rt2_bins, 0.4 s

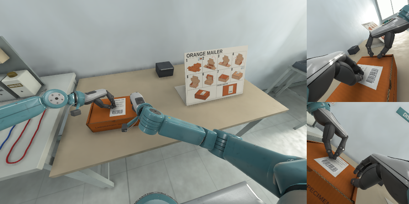R 540 -16 98, 48 15 -86, 87 2 49, 15, tips 15 32 124, 21 62 125, 4 62 126. L 567 89 97, -2 -43 -90, -68 67 -30, 0, tips 13 -41 123, 22 -49 125, 4 -51 125. Base. Head -14 47. Camera 163 -20 514, 66 -17 -73, -25 -97 0

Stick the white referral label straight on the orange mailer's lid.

0 128 128 128 128 128 128 163 127 127 128 128 128 128 128 128 128 97 131 128 128 128 128 255 128 128 128 128 128 128 128 128 128 128 128 128 128 128
